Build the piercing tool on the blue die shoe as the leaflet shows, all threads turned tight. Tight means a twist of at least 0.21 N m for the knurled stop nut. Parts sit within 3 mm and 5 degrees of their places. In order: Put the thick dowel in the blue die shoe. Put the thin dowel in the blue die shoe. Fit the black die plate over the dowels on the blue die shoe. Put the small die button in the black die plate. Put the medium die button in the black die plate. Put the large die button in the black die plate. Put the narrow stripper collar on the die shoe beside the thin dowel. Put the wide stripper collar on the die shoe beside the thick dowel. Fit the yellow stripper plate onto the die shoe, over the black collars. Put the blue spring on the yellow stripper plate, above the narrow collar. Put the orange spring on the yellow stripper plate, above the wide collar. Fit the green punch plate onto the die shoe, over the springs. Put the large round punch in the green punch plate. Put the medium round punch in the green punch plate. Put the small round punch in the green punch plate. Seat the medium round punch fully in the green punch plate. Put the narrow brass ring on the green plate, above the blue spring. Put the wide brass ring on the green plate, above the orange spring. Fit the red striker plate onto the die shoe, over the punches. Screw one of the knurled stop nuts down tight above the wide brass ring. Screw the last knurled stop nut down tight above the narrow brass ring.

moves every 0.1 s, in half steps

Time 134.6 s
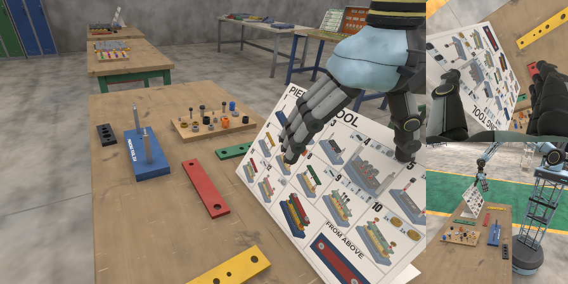C532 R553550333500600500401500511152t500408676i530590678m500590678r470590678e497398274

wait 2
R499498498
Re496502498
hold
Re495508496
Re494508495
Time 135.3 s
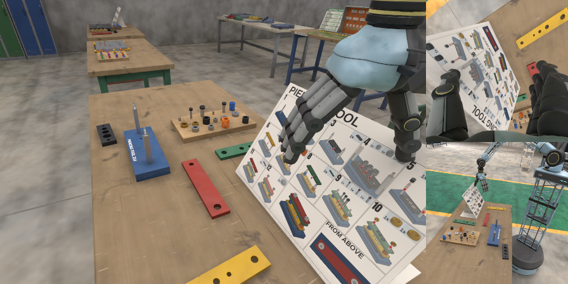C532 R553549333500600500401500511152t500408676i530590678m500590678r470590678e496398273

Re491512495
Re491510495
R500498503e490512493
Re488512494
Re487516493
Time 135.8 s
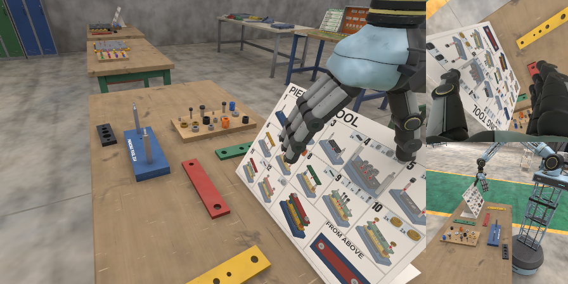C532 R553549333500600500401500511152t500408676i530590678m500590678r470590678e493402272

Re487516493
Re487516493
Re487516493
Re487516493
Re488516494
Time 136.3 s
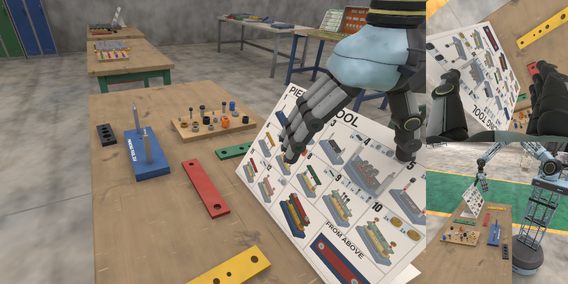C532 R553549333500600500401500511152t500408676i530590678m500590678r470590678e490406270

Re488518494
Re486518495
Re485518494
Re485520494
R500500500e485520494
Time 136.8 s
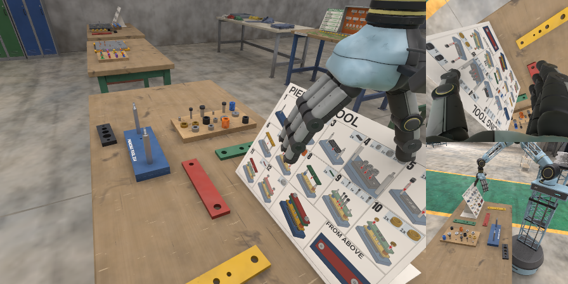C532 R553549333500600500401500511152t500408676i530590678m500590678r470590678e486411268

Re486520495
Re486520495
Re489516496
Re493512498
Re494510499
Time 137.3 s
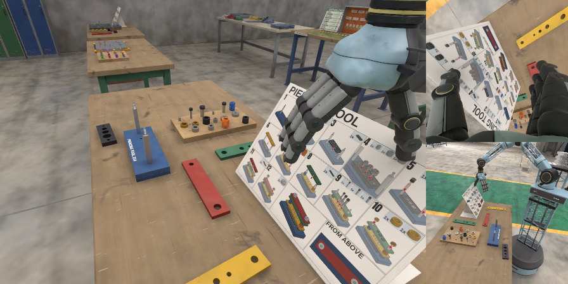C532 R553549333500600500401500511152t500408676i530590678m500590678r470590678e483415267

hold
R500502500e497506500
hold
hold
hold
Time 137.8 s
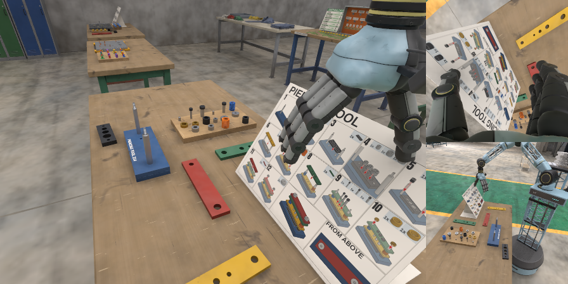C532 R553549333500600500401500511152t500408676i530590678m500590678r470590678e482416267

hold
R500486500
R500472500
R497460500
R497456500
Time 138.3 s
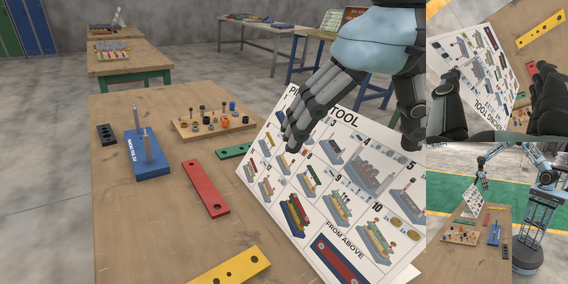C532 R552543333500600500401500511152t500408676i530590678m500590678r470590678e480414267

R500458500
R501462502
R500470500
R500478500
R500488500
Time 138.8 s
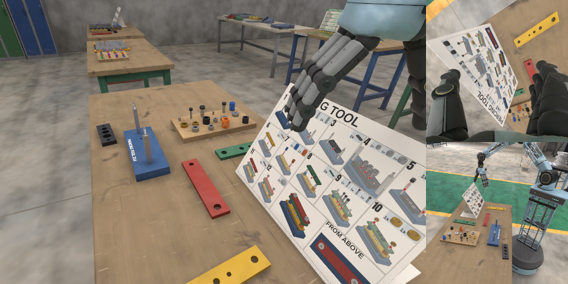C532 R553535333500600500401500511152t500408676i530590678m500590678r470590678e476409266

hold
hold
B501500500
B509500500
B524500500
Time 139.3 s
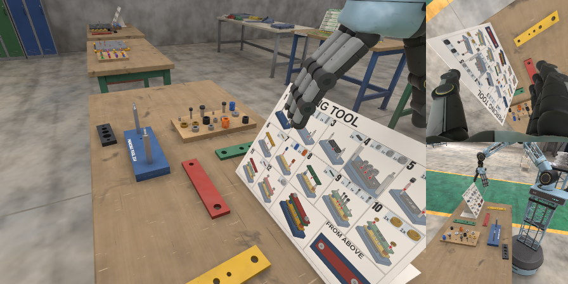C532 R553534335500600501401500511152t500408676i530590678m500590678r470590678e476409268

B538500500
B547500500
B550500500
B546500500
B536500500
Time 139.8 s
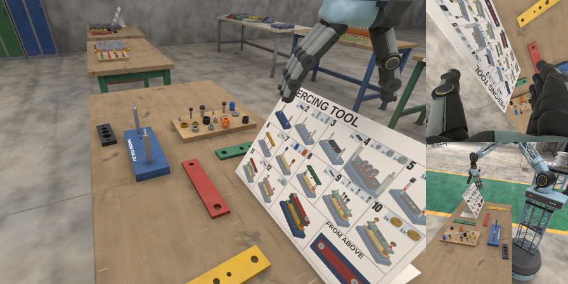C532 R556535360500600500401500511152t500408676i530590678m500590678r470590678e479409291

B521500500
hold
R498498494
hold
hold
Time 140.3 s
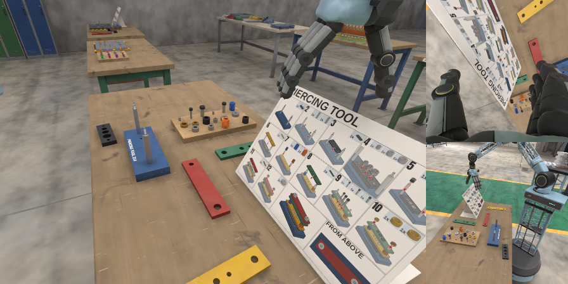C532 R556534363500600500401500511152t500408676i530590678m500590678r470590678e480409297

hold
hold
hold
hold
hold
Ri500506497r500506497
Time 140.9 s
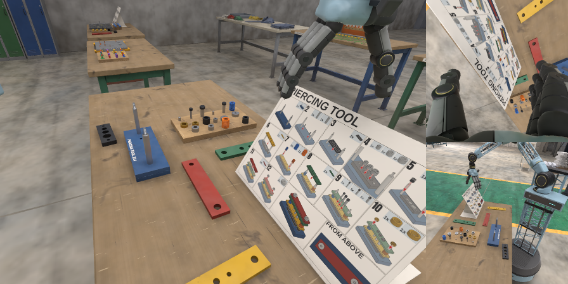C532 R556534363500600500401500511152t500408676i530590678m500590678r470590678e480409297

Ri500517492r500517492
Ri500522488r500522488
Ri500523487r500523487
Ri500518488r500518488
Ri500514489r500514489
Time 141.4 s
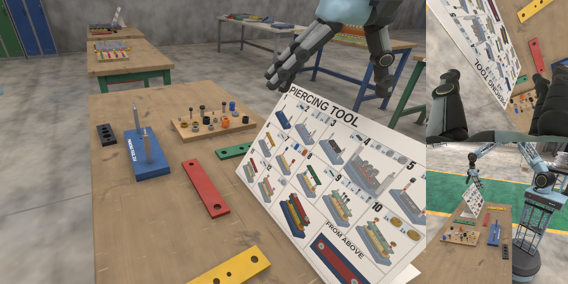C532 R556534363500600500401500511152t500407676i530620662m500590678r470620662e480409297

hold
hold
R500488500t500502500m500499500
R497476502t500505500m500495500
R492468509500496500500t500508500m500492500
R485468517500494500500t500510500m500490500
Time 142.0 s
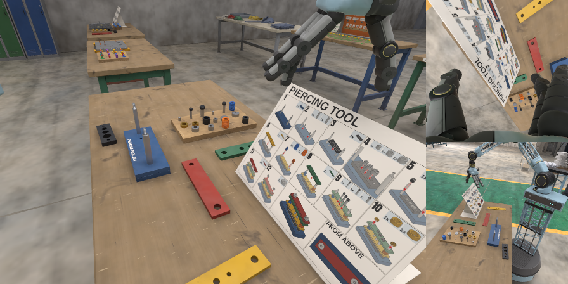C532 R555530364500600500401500510150t500412676i530621660m500585679r470621660e478407297

R475472530500490500500t500511500m500490500
R463480544500486500500t500509499m500489499
R455492553500482500500t500507499m500490499
R450502559500480500500t500506499m500490499
R448508563500476500500t500506500m500490500
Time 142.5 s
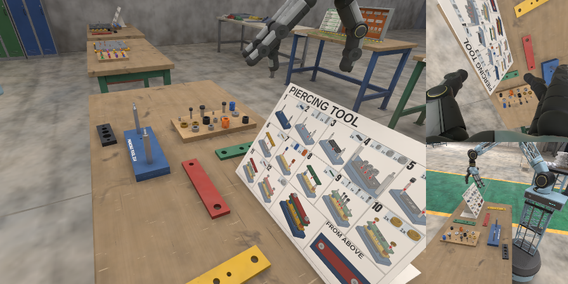C532 R545526376500600500400500496121t500425676i530621660m500569678r470621660e475403301

R446512564500474500500t500507500m500489500
R446516562500474503500t500508500m500488500
R448520563501474502500t500509500m500488500
R449524562500472500500t500509500m500488500
R446524562500470500500t500509500m500488500
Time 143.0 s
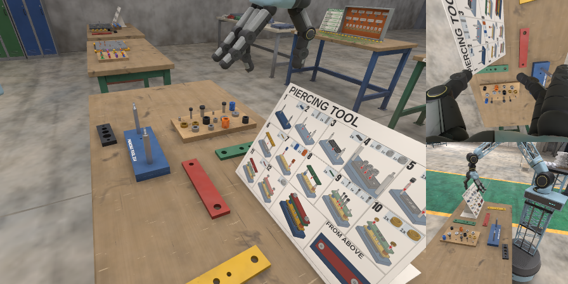C532 R531531393500600500404500471094t500435676i530621660m500552678r470621660e477403309

R446524562500470500500t500509500m500488500
R450526559500470500500t500509500m500488500
R449526562501468502500t500509500m500488500
R448528560501468502500t500509500m500488500
R450528559500468500500t500510500m500488500e518524534
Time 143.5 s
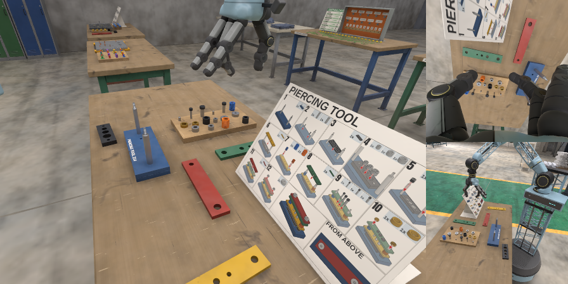C532 R517538409500600500417500444065t500447676i530621660m500535678r470621660e481408319

R448528560500468500500t500511500m500488500
R448528560500468500500t500512500m500489500
R448528560502468499500t500512500m500495500
R448530560503466500500t500512500m500496500
R450530559501466502500t500512500
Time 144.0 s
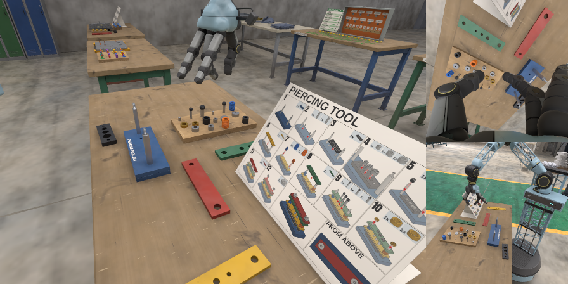C532 R502546426500600500439500421037t500462676i530621660m500522678r470621660e486414330

R450530559500468500500t500512500
R449528562500470500500
R448530560500470500500t500505498i500503498m500491497r500503498
R451530558502470499500t500501500i500504496m500500501r500504496
R451532558502472499500t500503500m500501501
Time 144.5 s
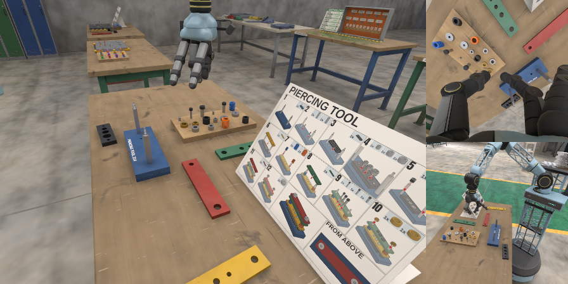C532 R489555442500600500465500406019t500474675i530622659m500516677r470622659e488423345

R450534559500472500500t500504499i500501499m500497499r500501499
R448536558500472500500t500511497i500494505m500485494r500494505
R452538555502474499500t500501500i500501500m500502500r500501500
R453540554503476500500t500500501
R453542554501478502500
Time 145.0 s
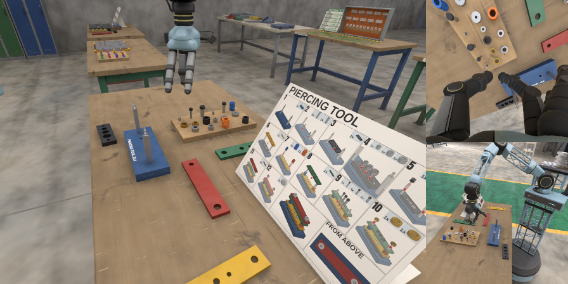C532 R475565458500600500490500400014t500478675i530623658m500516677r470623658e488433362

R461544548500480500500
R467544538502484499500
R474542528502488499500e500538536
R480538520502490499500
R487536513
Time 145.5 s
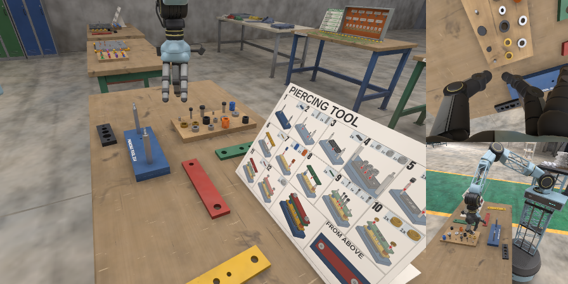C532 R467577468500600499505500400020t500477676i530625657m500520678r470624657e488444374

R495528506502498499500
R498520501
R500512500
R500506500
hold
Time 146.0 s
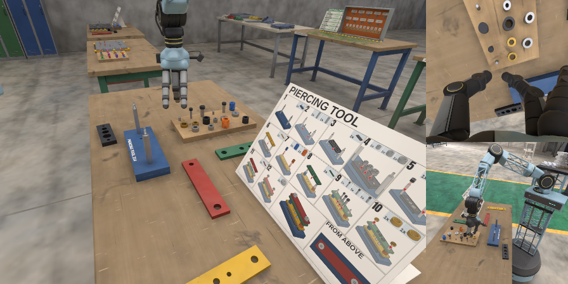C532 R466582469500600500506500400020t500477676i530625657m500520678r470624657e488447376

hold
hold
hold
R500486500
R500476500
R502500499
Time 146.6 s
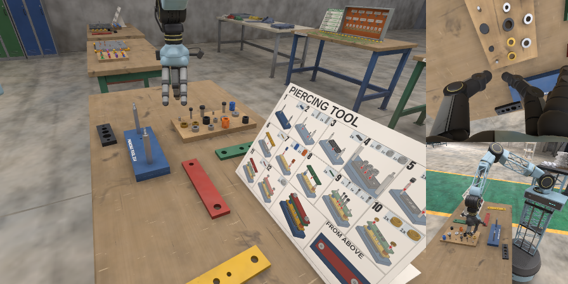C532 R466579469501600500506500400020t500477676i530625657m500520678r470625657e487445375

R502536499
R500558500498498501500
R500562500
R499556498
R500546500
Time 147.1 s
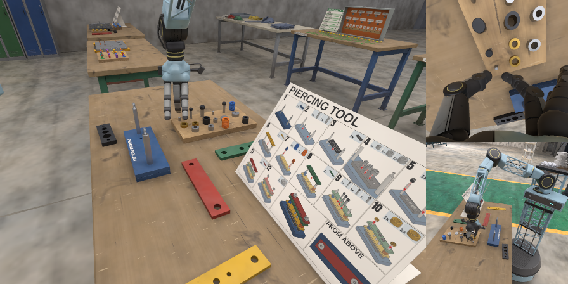C532 R466594468500600499506499400020t500477676i530625657m500520678r470625657e488454379

R500530500
R500518500
hold
hold
hold
hold
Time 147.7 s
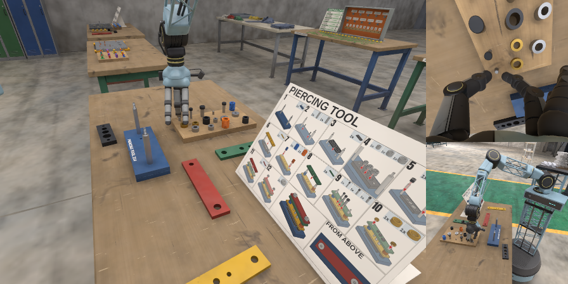C532 R466597469500600500506500400020t500477676i530625657m500520678r470625657e488457380

hold
R497510500
R497520500
R500524500
R500520500
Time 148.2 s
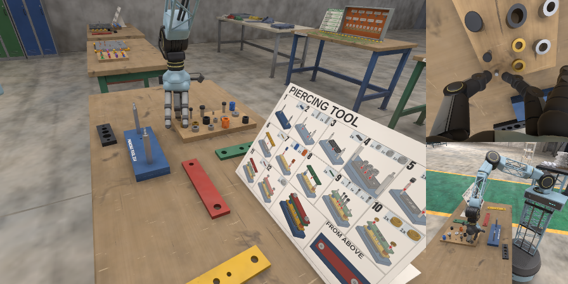C532 R466602469500600500507500400020t500477676i530625657m500520678r470625657e488459382

R500516500
R500510500
R502506499
hold
R500500500
hold
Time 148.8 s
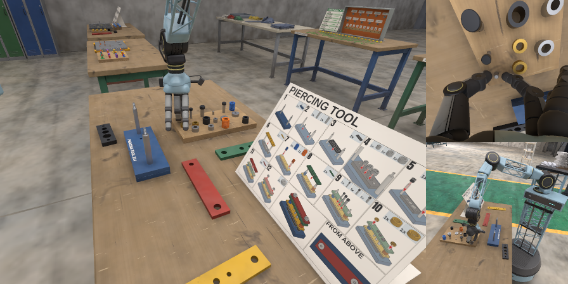C532 R466603469500600500507500400020t500477676i530625657m500520678r470625657e488461382

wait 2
Rt500503500m500497500
Rt500504500m500496500
Rt500504500m500496500
Rt500504500m500495500
Rt500504500m500496500
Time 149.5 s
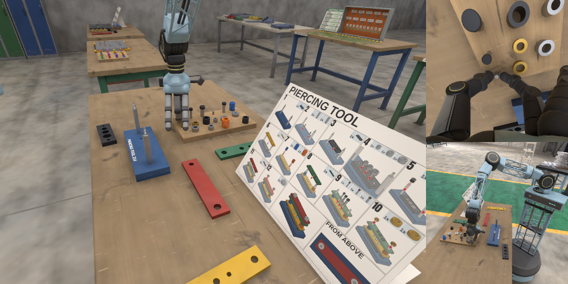C532 R466603469500600500506500400011t500481676i530625657m500515678r470625657e488461382

Rt500504500m500495500
Rt500504500m500495500
Rt500501500m500498499
Rt500504498i500496503m500492496r500496503
Rt500508496i500493506m500487494r500493506
R500494500t500509496i500493506m500486494r500493506
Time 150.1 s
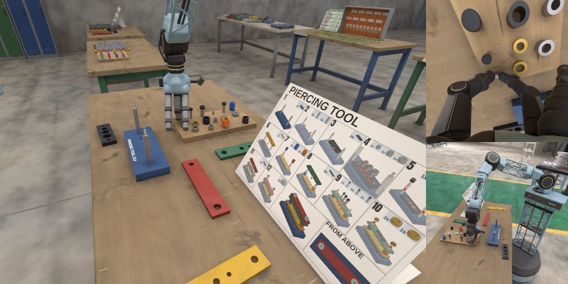C532 R466603469500600500506500400005t500484675i530620661m500512677r470620661e488461382

R500482500i500492506r500492506
R500468497500498500500i500492506r500492506
R498454494500496500500i500492506r500492506
R494446479500482500500i500492505r500492505
R486446455500462500500i500492505r500492505e515460451
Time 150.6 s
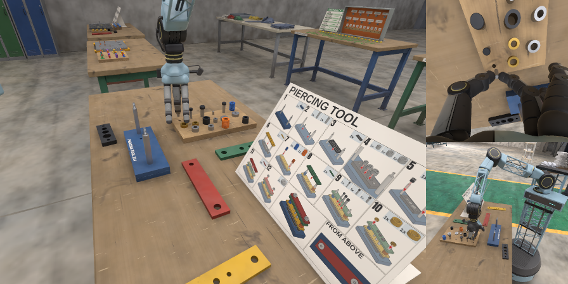C532 R465593465500600500517500401005t500484675i530608669m500512677r470608669e489454378

R483458435500448500500i500492505r500492505e519464443
R481472429500440503500i500492505r500492505
R479484430500438503500i500492504r500492504
R480490432498438501500
R483494432498438501500
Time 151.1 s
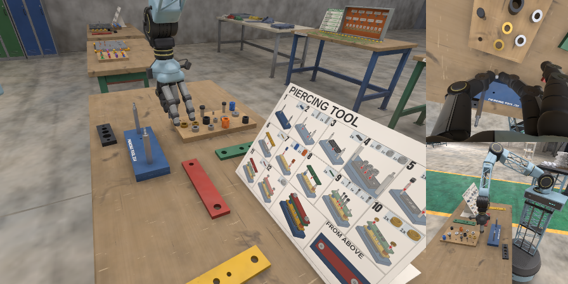C532 R460586446500600501568500426005t500484675i530597675m500512677r470597675e493445363

R483498435498438501500i500497501r500497501
R482500438498438501500
R482500438498438501500e513494457
R481502436498438501500e511494459
R481504433500438500500e508492461
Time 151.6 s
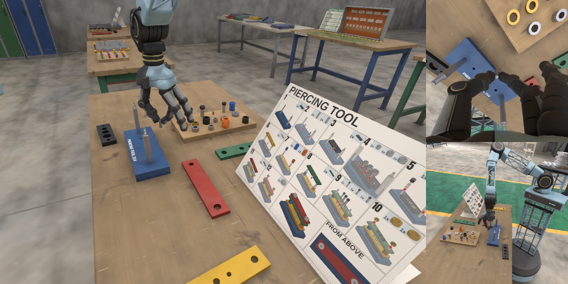C532 R455587429500600500598500478005t500484675i530595676m500512677r470595676e496442352

R481504433500438500500e506490462
R481506429498440501500e506490462
R479512427498442501500e506494465
R479518427498446501500e507498470
R482524438498456501500e507504480
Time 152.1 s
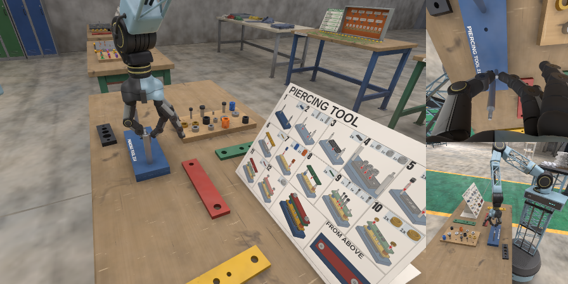C532 R450590409500600500595500532005t500484675i530595676m500512677r470595676e498440342

R489530456498472501500e507514490
R492530473498486501500e507520500
R497522490e507518502
R500514497e504514505
R500506500e501506504
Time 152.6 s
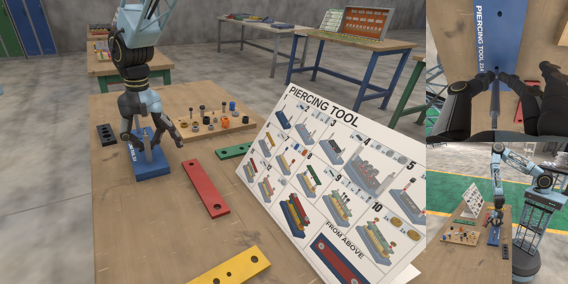C532 R449596404499600500591501541005t500484675i530595676m500512677r470595676e500444341

Re500502503
hold
hold
R500500500502500499500
hold
hold
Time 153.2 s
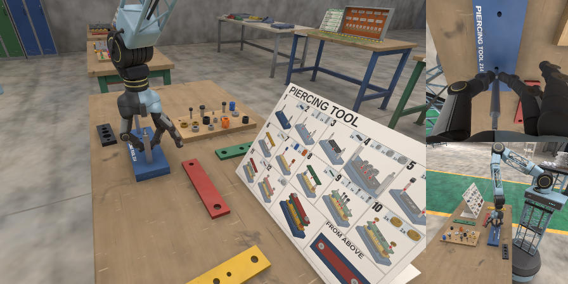C532 R449596404500600500591500541005t500484675i530595676m500512677r470595676e500445341

hold
R498502501502500496500
R497504500507500492500
R496504501507500492500
R497504500
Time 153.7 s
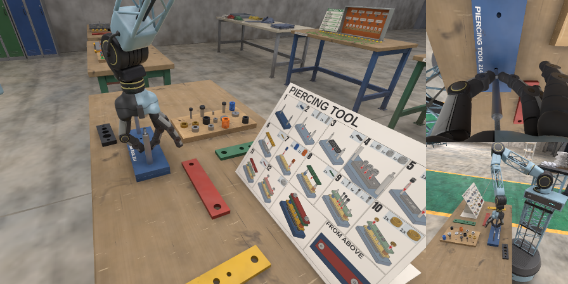C532 R449597405504600504591495541005t500484675i530595676m500512677r470595676e500445342

R500506500
R500506500
R499506498
R500506500
R500506500
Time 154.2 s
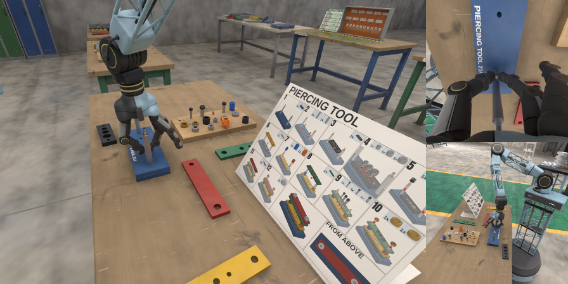C532 R448599405504600504591495541005t500484675i530595676m500512677r470595676e500447343

R500508500
R500510500
R500512500
R500510500
R500508500
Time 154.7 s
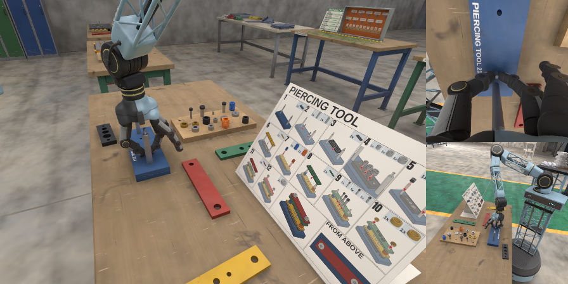C532 R449601405504600504591495541005t500484675i530595676m500512677r470595676e501449343

hold
hold
R500502500500496500500t500506498m500490496
R500502500500494500500t500502499m500496499
R499500498500500500500t500499500m500501500
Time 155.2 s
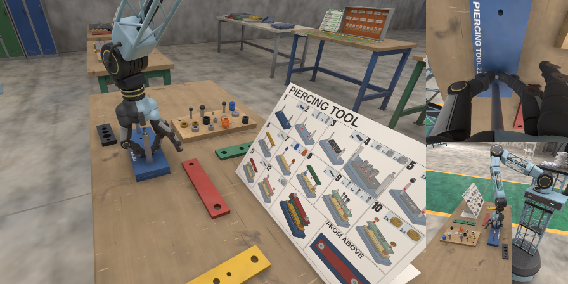C532 R449602405504600504590495543005t500484675i530595676m500513678r470595676e501449344

R499500498500504500500
R500498500t500499500m500501500
R500496500t500499500e501502494
R500492500t500497500m500503500
R500488500t500495500m500504500
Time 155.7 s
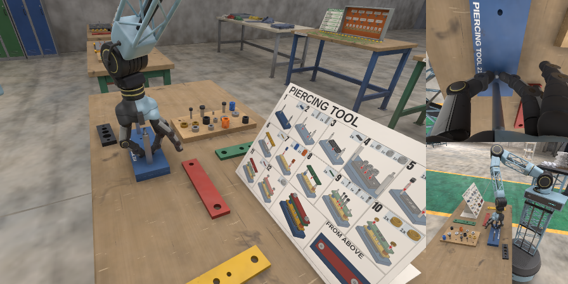C532 R448601405504600504591495542010t500482675i530595676m500515678r470595676e501449343

R501478504t500496500i500502499r500502499
R505470509t500498500i500515492m500503500r500515492
R514464522500496500500i500517491m500502500r500520489e488464497
R527466538500492503500i500516490r500520488e487468500
R540472558500486503500t500499500i500516489m500501500r500516489e487474513
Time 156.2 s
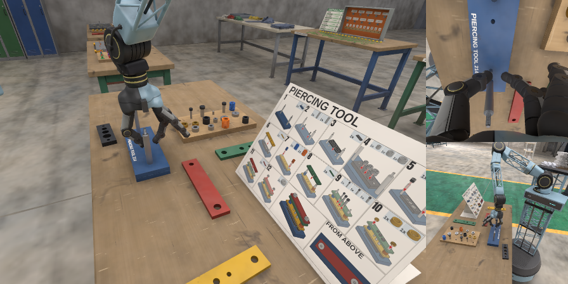C532 R452593409504600504589495544017t500479675i530611668m500519678r470613666e498441342

R546480573498480501500i500513490r500510492e491488522
R552486581498478501500i500510492r500507494e495504526
R555490584498476501500e500516526
R559492586500472500500i500504496r500502498e502528529
R557496587500470500500e505536529
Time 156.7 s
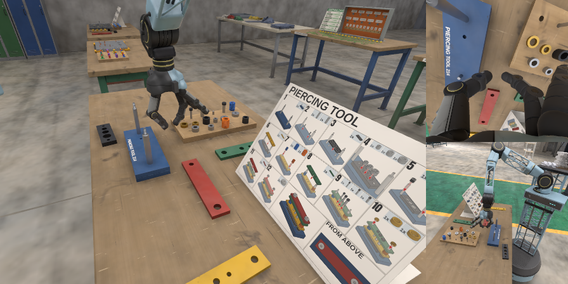C532 R466589431501600503577497563019t500478675i530621660m500520678r470624658e497443349

R557498587500470500500e504540535
R556500586500470500500e504544535
R556498586499468498500e502546539
R557498587499468498500
R556500588500470500500
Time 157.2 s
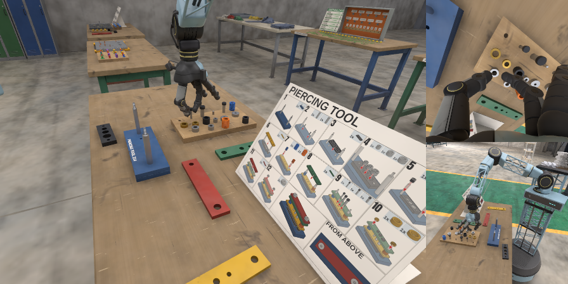C532 R481589455500600501555499583019t500478675i530622660m500520678r470624657e498456359

R556502586500472500500
R556504586499474498500
R554508582500478497500
R546514573500482497500
R539518561500486497500
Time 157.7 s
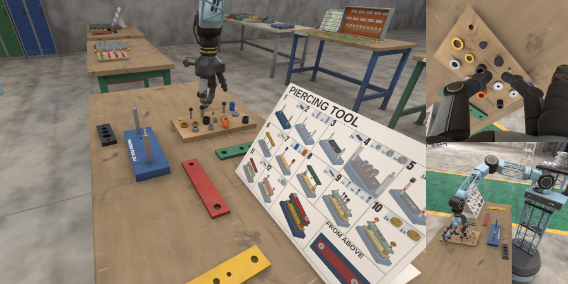C532 R496591478499600500535501594019t500478675i530622660m500520678r470624657e495471374

R529526544500490497500
R515532526
R507528509
R502518503
R500508500
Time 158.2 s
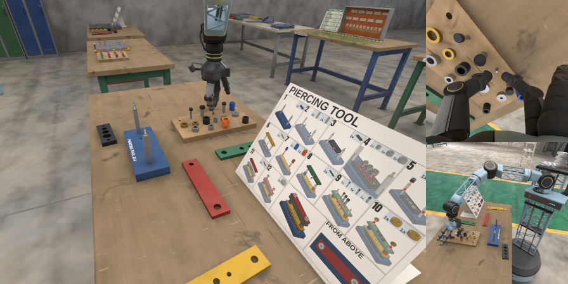C532 R501597484499600499531501595019t500478675i530622660m500520678r470624657e492479381

hold
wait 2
R500500500
hold
hold
R502510499t500501500
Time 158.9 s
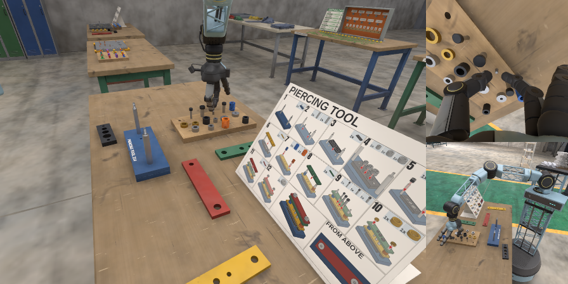C532 R500598484500600500531500595019t500478675i530622660m500520678r470624657e492479380

R502518499502498499500
R502522499
R502520499
R500516500
R500510500
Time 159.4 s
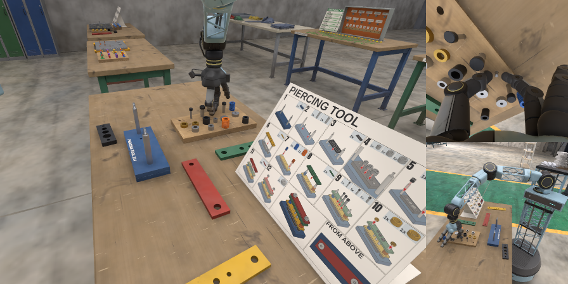C532 R501603484500600500530500595018t500479675i530622660m500520678r470624657e492482381

R499506498
hold
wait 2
Rt500502500i500503497m500497500
Rt500504500m500495500
hold
